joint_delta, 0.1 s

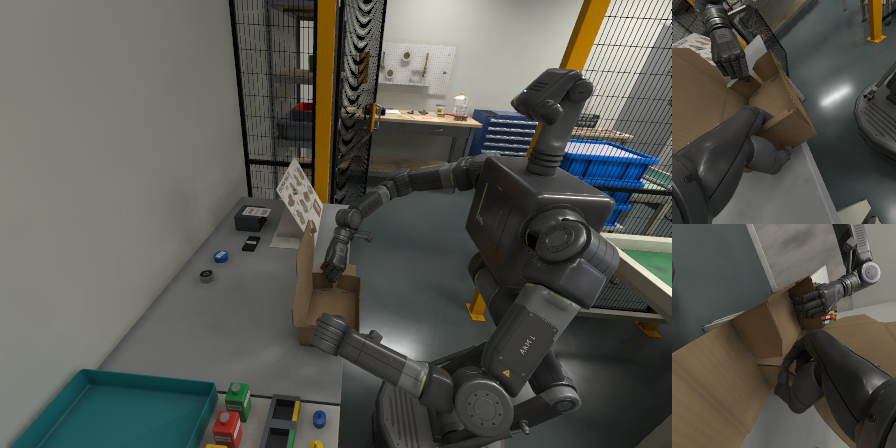R joints 60 40 -81 92 86 -38 -70, 496 -82 848, 46 9 -88, -18 98 0, 0, tips 18 36 106, 19 50 108, 7 45 63, -10 43 56, -22 42 51. L joints 32 29 -30 82 77 -81 -68, 450 157 817, 0 -7 -100, -1 100 -7, 3, tips 16 -43 121, 23 -60 124, 4 -62 124, -12 -63 121, -27 -63 110. Torso joints 341. Base. Camera 450 716 1523, 3 -87 -49, -100 -6 5

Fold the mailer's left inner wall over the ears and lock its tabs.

R499499500498500501499501t501515490i503488492m500499501r500500500l501499501 L493501510496511507489497t504472484i497519491m500509496r500504499l500503500 B500500500
